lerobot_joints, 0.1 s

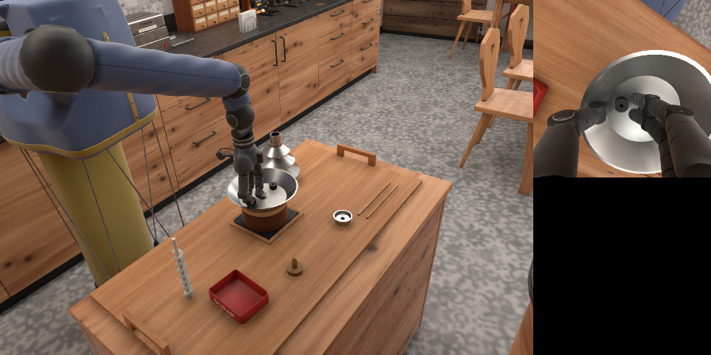R joints 105 21 -116 109 -66 6 70, 691 -20 140, 1 0 -100, -29 96 0, 23, tips 0 -23 176, 15 22 178, -15 22 178. Torso joints 717. Base. Camera 1296 -820 863, -47 69 -55, 85 52 -8
{"j1.pos": 105.2, "j2.pos": 20.8, "j3.pos": -116.1, "j4.pos": 109.4, "j5.pos": -66.0, "j6.pos": 5.9, "j7.pos": 69.7, "grip.pos": 15, "thumb_x.pos": 0.0, "thumb_y.pos": -23.4, "thumb_z.pos": 176.0, "index_x.pos": 15.2, "index_y.pos": 22.0, "index_z.pos": 177.7, "middle_x.pos": -15.2, "middle_y.pos": 22.4, "middle_z.pos": 178.3, "t1.pos": 717.2, "forward.pos": 0.0, "left.pos": 0.0, "turn_left.pos": 0.0}

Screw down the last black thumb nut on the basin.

{"j1.pos": 106.1, "j2.pos": 20.2, "j3.pos": -117.5, "j4.pos": 109.4, "j5.pos": -64.9, "j6.pos": 6.4, "j7.pos": 47.1, "grip.pos": 16, "thumb_x.pos": 0.0, "thumb_y.pos": -23.4, "thumb_z.pos": 177.0, "index_x.pos": 15.2, "index_y.pos": 22.6, "index_z.pos": 177.7, "middle_x.pos": -15.2, "middle_y.pos": 23.6, "middle_z.pos": 178.2, "t1.pos": 717.2, "forward.pos": 0.0, "left.pos": 0.0, "turn_left.pos": 0.0}
